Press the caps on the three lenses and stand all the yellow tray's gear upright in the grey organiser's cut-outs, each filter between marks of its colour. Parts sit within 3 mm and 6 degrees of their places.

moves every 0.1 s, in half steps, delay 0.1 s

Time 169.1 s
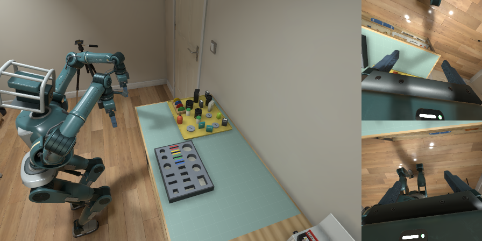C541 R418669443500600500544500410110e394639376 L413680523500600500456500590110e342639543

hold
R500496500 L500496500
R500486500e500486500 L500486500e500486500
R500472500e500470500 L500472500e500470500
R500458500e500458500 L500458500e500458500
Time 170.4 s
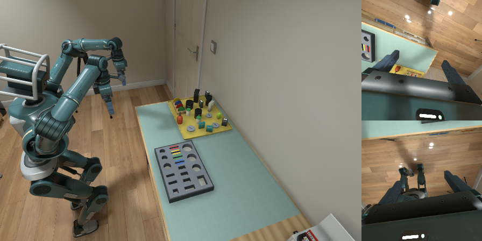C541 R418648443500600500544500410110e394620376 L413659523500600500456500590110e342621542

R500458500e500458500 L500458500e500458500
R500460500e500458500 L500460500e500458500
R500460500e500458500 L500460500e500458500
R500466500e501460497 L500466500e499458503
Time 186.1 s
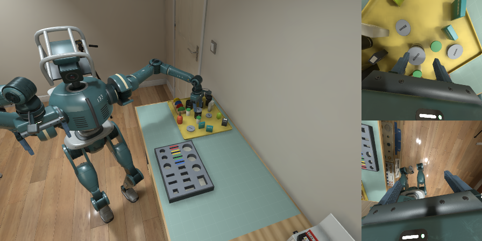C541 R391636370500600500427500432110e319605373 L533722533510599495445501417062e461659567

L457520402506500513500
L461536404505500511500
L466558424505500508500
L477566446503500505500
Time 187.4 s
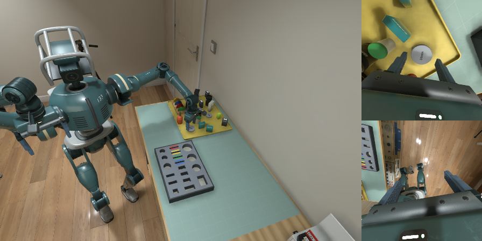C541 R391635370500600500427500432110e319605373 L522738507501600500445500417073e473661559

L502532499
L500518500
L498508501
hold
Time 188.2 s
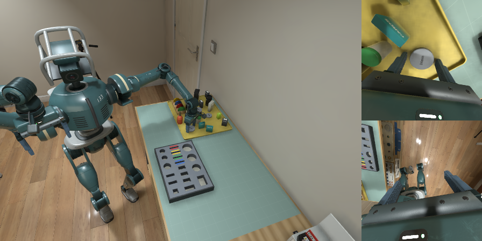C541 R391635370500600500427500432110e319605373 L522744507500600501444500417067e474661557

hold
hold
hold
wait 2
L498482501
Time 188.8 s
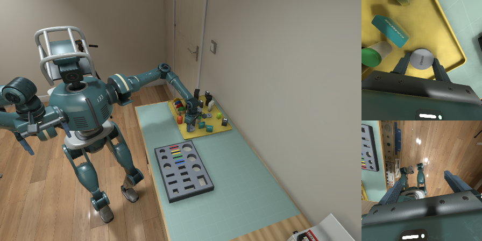C541 R391635370500600500427500432110e319605373 L522744507500600501444500417057e474661557

L499462506
L499438524
L500424545
L497424570e451494538
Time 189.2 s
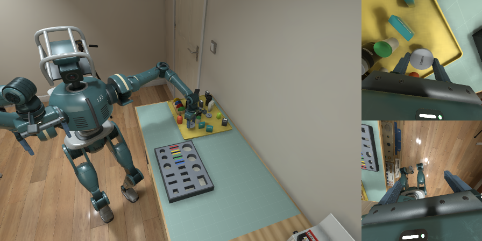C541 R391635370500600500427500432110e319605373 L522734510500600500444500417057e472660560

L497436589e445498540
L499452603
L499466607
L499478610
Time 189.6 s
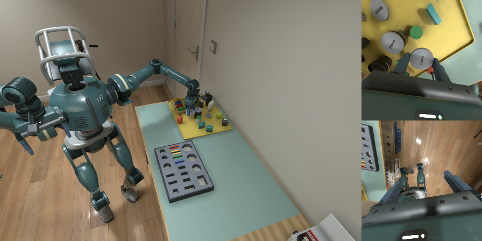C541 R391635370500600500427500432110e319605373 L522721532500600500444500417057e458659569

L498486613
L497496615e460500519
L499504610e466506514
L498518601
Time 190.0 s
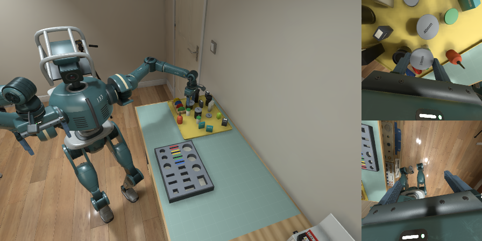C541 R391635370500600500427500432110e319605373 L521720555499600500444500417057e450658573

L499528588502500499500
L500532557
L499528529
L500516507
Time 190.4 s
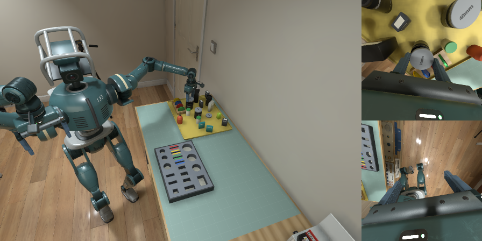C541 R391635370500600500427500432110e319605373 L521726568500600501444500417057e448659574

hold
L500500500
hold
L500502500
L500506500
L500512500
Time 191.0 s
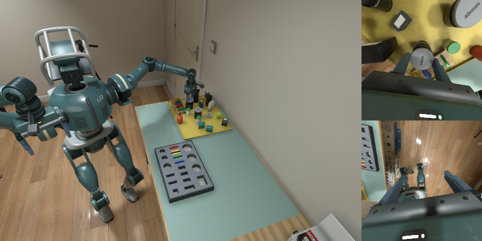C541 R391635370500600500427500432110e319605373 L521727569500600501444501417057e448659574

L502516499499498498500
L502516499
L500518500
L500522500
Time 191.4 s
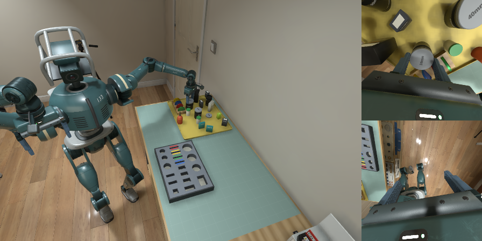C541 R391635370500600500427500432110e319605373 L521730569500600500445501417057e448659574

L500528500
L500534500
L500538500
L498542501e504514500
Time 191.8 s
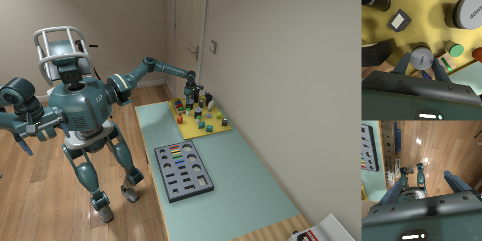C541 R390636369501600500427501432110e319605373 L521730568502600500445501417057e449659574

hold
hold
hold
L498530501
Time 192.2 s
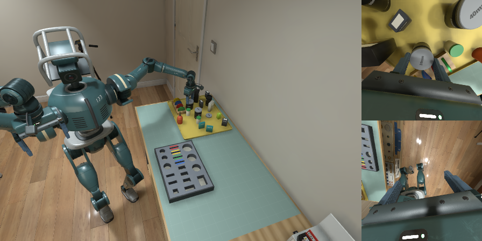C541 R390636369501600500427501432110e319605373 L521730568502600500445501417057e449660574

L498518501
L500508500
L500500500
L500496500
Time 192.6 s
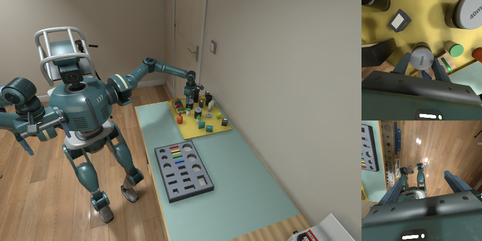C541 R391636370500600500427500432110e319605373 L521730568501600500445500417057e448660574

L500492500
hold
hold
hold
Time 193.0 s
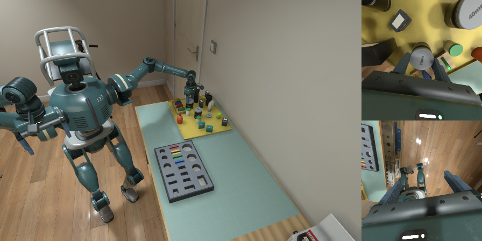C541 R391635370500600500427500432110e319605373 L521729568500600500445501417057e448659574

L498502501
L497506499500502500510
hold
hold
hold
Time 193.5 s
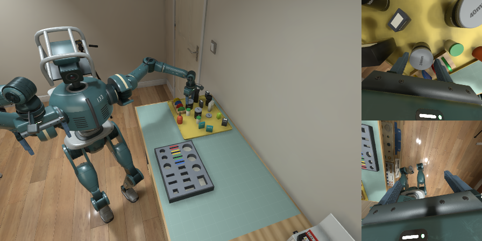C541 R391635370500600500427500432110e319605373 L521730568501600500444501417067e448659574

L501498502
L501486502
L503472498500498500500
L521464484498490497500
L543464468496482493500e527506490
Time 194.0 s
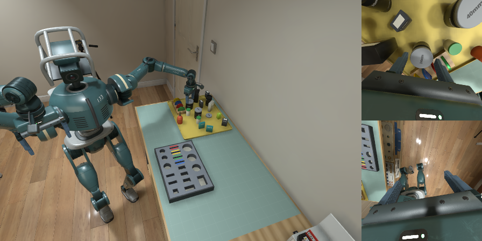C541 R391635370500600500427500432110e319605373 L522726568501600500445501416067e448658574

L565470454494474490500e541512483
L578478444494468487494
L586486441495464484500
L586492441495464484500
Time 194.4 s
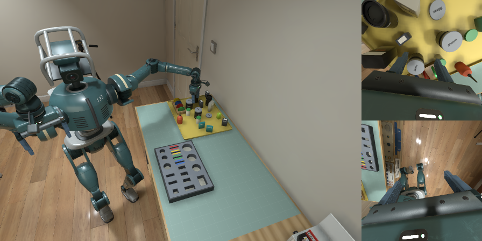C541 R391635370500600500427500432110e319605373 L535720558509600497463501407061e458660569

L586500441495464484500
L582510446496466483500
L565526457498474485500
L545542469498482489500
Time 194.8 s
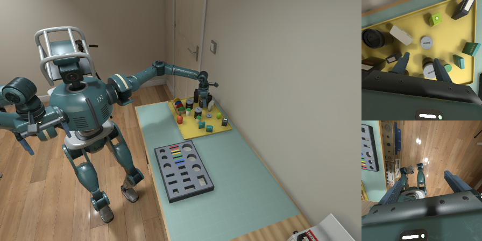C541 R391635370500600500427500432110e319605373 L553721546521598498487500401061e469661562

L522560486501490494500
L510570496
L501560502
L500542500
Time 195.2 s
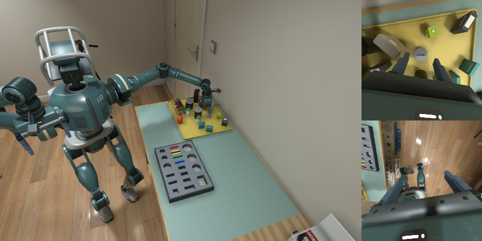C541 R391635370500600500427500432110e319605373 L557734544524597499493501400061e473661558

L500520500
hold
hold
hold
L498518501
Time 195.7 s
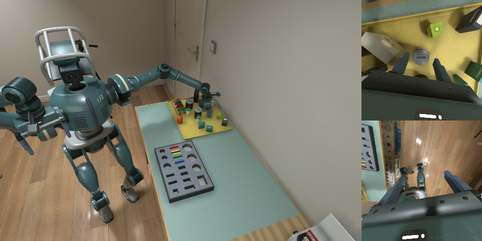C541 R391635370500600500427500432110e319605373 L557737544524597499493501400061e474662558

L497532502
L497532502498500501500
L500518500
L500508500
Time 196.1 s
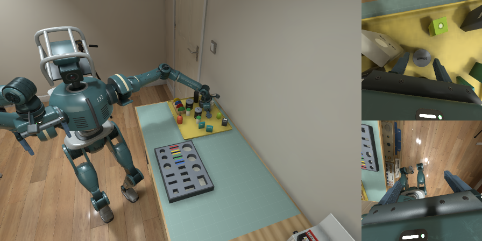C541 R391635370500600500427500432110e319605373 L557743544524597498493500400061e475662556

hold
hold
L500500500500500500472
hold
hold
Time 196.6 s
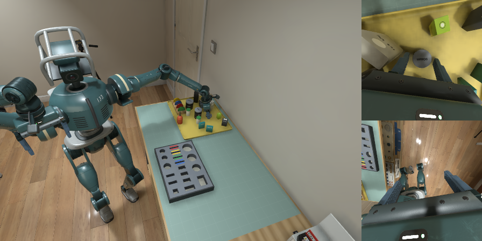C541 R391635370500600500427500432110e319605373 L557743544524597498493500400055e475662556

hold
hold
hold
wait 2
L500486500
